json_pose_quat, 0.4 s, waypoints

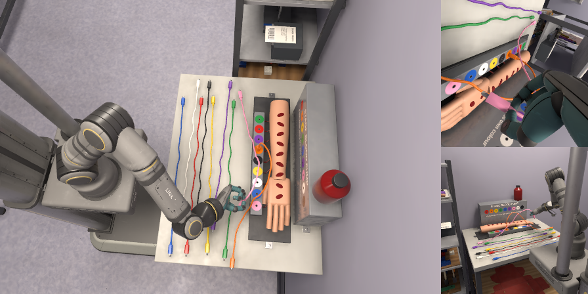R 540 -46 970, 88 -3 -48, -4 99 -14, 0, tips 15 32 90, 16 46 91, 5 37 53. Base. Camera 483 -229 1901, -4 35 -94, 100 8 -1
{"arm": {"position": [0.540, -0.046, 0.970], "rotation": [0.508, -0.051, 0.858, -0.050], "gripper": 0.000, "thumb": [0.015, 0.032, 0.090], "index": [0.016, 0.046, 0.091], "middle": [0.005, 0.037, 0.053]}, "base": [0.000, 0.000, 0.000]}

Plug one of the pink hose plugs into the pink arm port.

{"arm": {"position": [0.588, -0.037, 0.911], "rotation": [0.514, 0.075, 0.854, -0.046], "thumb": [0.016, 0.042, 0.085], "index": [0.017, 0.037, 0.086]}}
